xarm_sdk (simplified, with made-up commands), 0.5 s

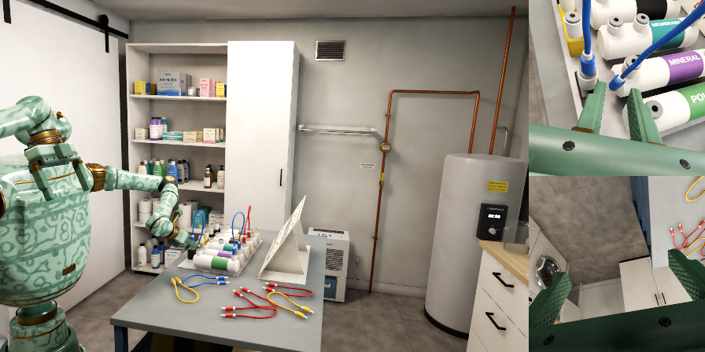R 371 -217 435, 42 -1 -91, 0 100 -1, 110. L 456 345 92, 36 71 -61, 89 -46 -1, 26. Base. Camera 1036 -932 642, -21 96 -17, 97 22 4
right.set_servo_cartesian([370.6, -217.1, 435.3, -179.7, 25.0, 180.0])
right.set_gripper_position(850)
left.set_servo_cartesian([455.5, 345.3, 92.1, -179.1, -52.6, 61.8])
left.set_gripper_position(197)
base.move(0.0, 0.0, 0.0)

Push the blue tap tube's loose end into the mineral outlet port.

right.set_servo_cartesian([370.0, -216.4, 435.6, -179.7, 25.0, 180.0])
left.set_servo_cartesian([458.3, 347.7, 91.4, -176.4, -53.2, 58.3])
base.move(0.0, -0.1, 0.0)
